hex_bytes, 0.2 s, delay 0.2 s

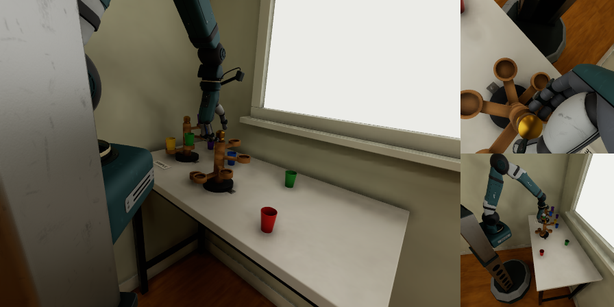R -25 170 700, 38 80 46, -50 60 -62, 40, tips 15 19 124, 21 74 125, 4 75 126. Base. Camera 367, 2 33 94, 100 -6 0

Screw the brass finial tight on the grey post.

800800800800800800B1780081F8008007D38008007CD7FF800800800
